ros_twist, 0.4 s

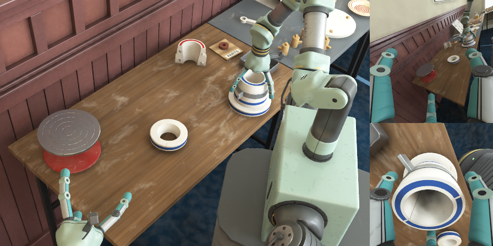R 185 -584 88, 0 0 -100, -2 100 0, 142, tips 0 -81 147, 70 41 147, -70 40 147. L 496 196 347, 15 -99 -7, -98 -16 10, 142, tips 0 82 147, 71 -41 147, -71 -41 147. Base. Camera 212 762 1231, 11 -69 -72, -97 -22 6

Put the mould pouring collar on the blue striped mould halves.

right_twist: {linear: {x: 0.023, y: 0.023, z: 0.199}, angular: {x: -0.04, y: -0.06, z: -0.02}}
right_gripper: {position: 0.142}
right_thumb: {thumb_x: 0.000, thumb_y: 0.000, thumb_z: 0.000}
right_index: {index_x: 0.000, index_y: 0.000, index_z: 0.000}
right_middle: {middle_x: 0.000, middle_y: 0.000, middle_z: 0.000}
left_twist: {linear: {x: 0.000, y: 0.000, z: 0.000}, angular: {x: 0.00, y: 0.00, z: 0.00}}
left_gripper: {position: 0.142}
left_thumb: {thumb_x: 0.000, thumb_y: 0.000, thumb_z: 0.000}
left_index: {index_x: 0.000, index_y: 0.000, index_z: 0.000}
left_middle: {middle_x: 0.000, middle_y: 0.000, middle_z: 0.000}
cmd_vel: {linear: {x: 0.000, y: 0.000}, angular: {z: 0.000}}
